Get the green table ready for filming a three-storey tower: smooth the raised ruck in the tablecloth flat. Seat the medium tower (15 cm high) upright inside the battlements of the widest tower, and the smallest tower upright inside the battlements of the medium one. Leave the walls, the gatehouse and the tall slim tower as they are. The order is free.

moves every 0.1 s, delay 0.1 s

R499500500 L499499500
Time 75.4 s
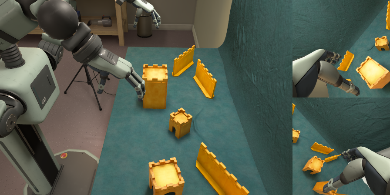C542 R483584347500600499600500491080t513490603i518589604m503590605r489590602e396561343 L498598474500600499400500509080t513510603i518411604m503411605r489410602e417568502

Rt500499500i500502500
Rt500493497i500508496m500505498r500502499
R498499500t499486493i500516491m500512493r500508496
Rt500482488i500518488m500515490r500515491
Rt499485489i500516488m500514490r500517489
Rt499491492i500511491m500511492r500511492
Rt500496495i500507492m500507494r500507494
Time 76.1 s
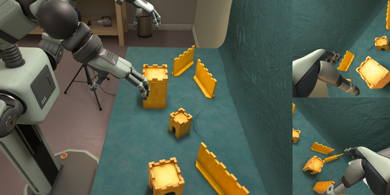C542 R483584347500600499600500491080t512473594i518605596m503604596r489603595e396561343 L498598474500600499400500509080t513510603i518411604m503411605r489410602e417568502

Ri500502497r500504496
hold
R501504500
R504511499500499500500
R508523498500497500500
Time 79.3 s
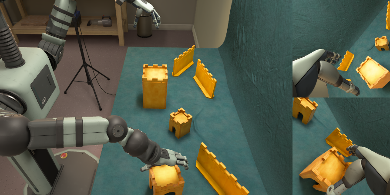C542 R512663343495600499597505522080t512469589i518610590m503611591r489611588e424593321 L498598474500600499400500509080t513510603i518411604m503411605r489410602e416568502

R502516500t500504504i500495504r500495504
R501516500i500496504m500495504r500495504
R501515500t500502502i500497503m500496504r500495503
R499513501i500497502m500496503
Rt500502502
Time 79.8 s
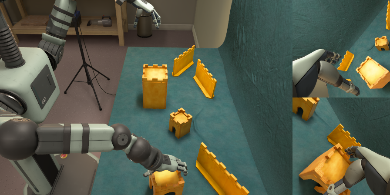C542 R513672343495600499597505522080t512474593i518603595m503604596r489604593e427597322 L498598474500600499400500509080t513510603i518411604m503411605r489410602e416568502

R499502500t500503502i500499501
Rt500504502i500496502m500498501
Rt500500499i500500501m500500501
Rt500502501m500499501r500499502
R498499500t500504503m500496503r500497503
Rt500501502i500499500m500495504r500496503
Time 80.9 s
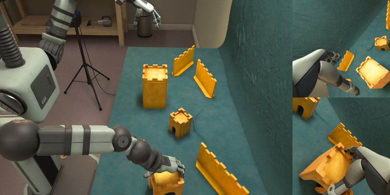C542 R513673343495600499597505522080t512474594i518601597m503596602r489595599e427597321 L498598474500600499400500509080t513510603i518411604m503411605r489410602e416568502

Rt501523509i500487505m500492501
Rt501516506i500491503r500495502
Rt500516505i499490504m500490502r500493502
Rt500515504i499490504m501489502r501493502
Rt499517504i499489504m501489502r501494502
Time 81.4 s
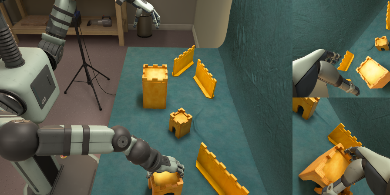C542 R513672342495600499597505522080t513484600i518594600m503593603r489593601e427597321 L498598474500600499400500509080t513510603i518411604m503411605r489410602e416568502

Rt499518504m501490502
hold
R499500501t497516504r501494502
R500494501
R500487500
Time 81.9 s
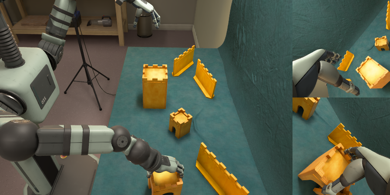C542 R513672343495600499597505522080t514486601i518594601m503592603r489592601e427597321 L498598474500600499400500509080t513510603i518411604m503411605r489410602e417568502

R500477500t496515504m501488502r501493502
R498471501
R498472501
R499480501t495515503r501492502
R499489500
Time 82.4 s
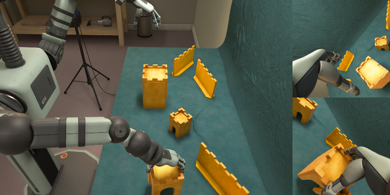C542 R513662343495600499597505522080t513484601i518593601m503592604r489592602e425593323 L498598474500600499400500509080t513510603i518411604m503411605r489410602e416568502

hold
hold
hold
R497499509
R494499519
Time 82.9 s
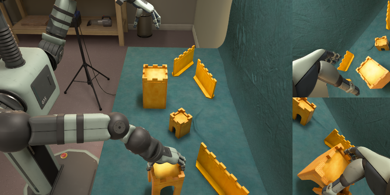C542 R513660343495600499597505522080t513485601i518594601m503592604r489592601e425591323 L498598474500600499400500509080t513510603i518411604m503411605r489410602e416568502

R491499531t495513503m502487502e503498506
R488499541499501500500e505497509
R486501549499503500500e507494515
R485501554499504499500
R484501555500505499500
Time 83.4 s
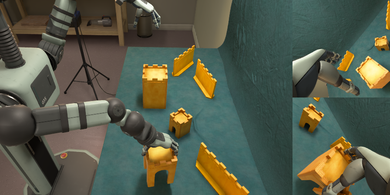C542 R508661360495600499598505520080t512485601i518593601m503592604r489592601e426589327 L498598474500600499400500509080t513510603i518411604m503411605r489410602e416568502

R484501555500505500500
R484501554499505500500
R485501554499505499500t496513503r502491502
R486501550500504499500
R487501544500502500500
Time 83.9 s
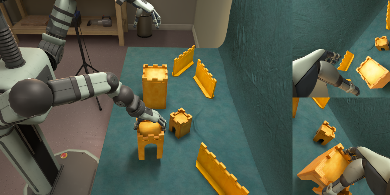C542 R500662388496600498599504511080t512485601i518593601m503592604r489592601e431584343 L498598474500600499400500509080t513510603i518411604m503411605r489410602e416568502

R490500532500501500500
R493499521e506502515
R496499509
hold
hold
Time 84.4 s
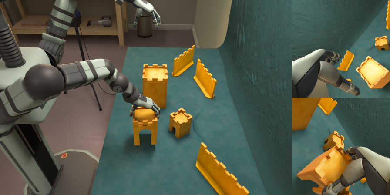C542 R496663404496600498600504509080t512485601i518593601m504592604r490592601e434583354 L498598474500600499400500508080t513510603i518411604m503411605r489410602e416568502

Rt497513503i498489503r501490503
hold
hold
R499498499
hold
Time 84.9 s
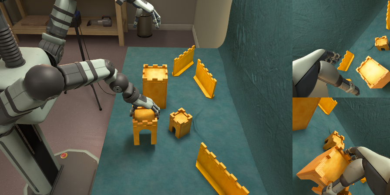C542 R496663404496600498600504509080t513485601i518593601m504592604r490591602e434583354 L498598474500600499400500509080t513510603i518411604m503411605r489410602e416568502

hold
R499503499499501499500
R499507500498501499500t497513503m501486502r501489502
R499509500
R499509499
R499509499
R499510499
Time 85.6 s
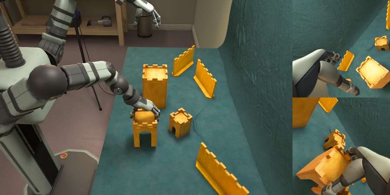C542 R496667404497600496600504508080t514484601i518593601m504592605r490591602e435585356 L498598474500600499400500509080t513510603i518411604m503411605r489410602e416568502

R499509499
R498508500
hold
R499500499
hold
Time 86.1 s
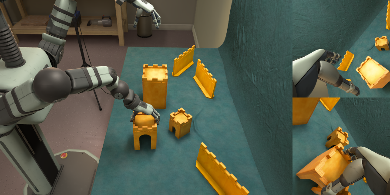C542 R496672404497600496600504508080t514484601i518593601m504592605r490591602e437587356 L498598474500600499400500509080t513510603i518411604m503411605r489410602e416568502

hold
R499499499t497510503i499492503m501490502r501492502
Rt499503501i500497501m500497501r500497501
Rt500499500i500501500m500501500r500501500
Rm500501499
Rt499500499i500500499r500501499
Rt499500499i500500499m500500499
R498499500t498498498i500502498m500502498r500503498
Rt500493495i499509494m500509493r501504496
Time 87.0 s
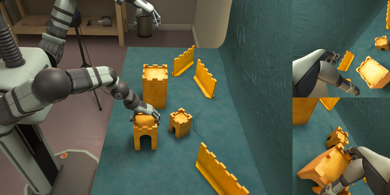C542 R496672404497600496600504508080t514482600i518595600m503594604r489593601e437587356 L498598474500600499400500509080t513510603i518411604m503411605r489410602e416568502

Rt501492494i499512492m500512491r500513491
Rt499494496i500509495m500509494r500511493
Rt499498498i500504498r500508495
Ri500500501
Ri500498501
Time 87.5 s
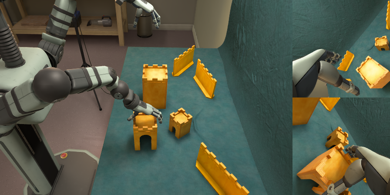C542 R496672404497600496600503508080t513474594i518607593m503605596r489605593e437587356 L498598474500600499400500509080t513510603i518411604m503411605r489410602e416568502

Ri500498502
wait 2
Lt500501500i500499500
Lt500506498i500493497m500496498r500498499
Lt499513493i500487493m500489494r500493496
Lt500518488i500482488m500484490r500486491
Lt499515488i500484488m500484488r500484489
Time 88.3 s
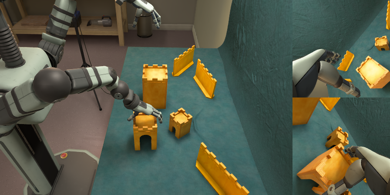C542 R496672404497600496600504508080t513474594i518604595m503605596r490606592e437587356 L498598474500600499400500509080t512515601i518406602m503407603r489408601e416568502

Lt499509492
Lm500493494r500492494
Lt501502498i500498498r500495496
hold
R499495499 L499500498
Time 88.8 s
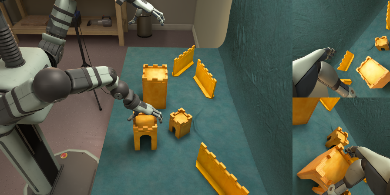C542 R496672404497600496600504508080t513474594i518604595m503605596r490606592e437587356 L498598474500600499400500509080t511531590i518390590m503390591r489391589e416568502

R499488499 L499501496
R499480499 L498504493
R498477498 L497506490
R496474493500499500500 L497512483500499500500
R492472486500497500500 L497521472
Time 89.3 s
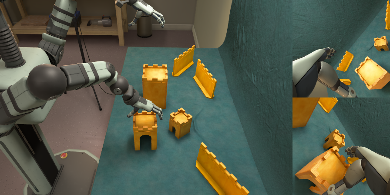C542 R496665404497600496600503508080t513474594i518604595m503605596r490606592e434583356 L498600472500600499400500509080t513531589i518390590m503389591r489389588e417569502

R489468477501494500500 L497529462500498501500
R485465469501490500500 L496533456500498501500
R483463464501488499500e470492454 L495534454500498501500
R481463463502487499500 L495535455500497501500
R481464463502486500500 L496535457500497501500
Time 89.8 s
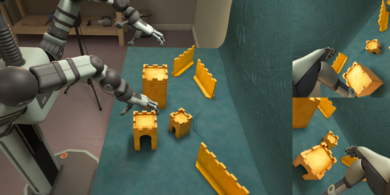C542 R490648391498600497598503521080t513474594i518604595m503605596r490606592e422576339 L497615453499600500400499505080t513531589i518390590m503389591r489389588e423570497

R482465463501485500500 L496536457500498501500
R482465463501486500500 L496536457500497501500
R482465463501486499500 L496536457500497501500
R482465463501487499500 L496536458499498501500e521514464
R482465463501488500500 L496536459499498501500e520517463
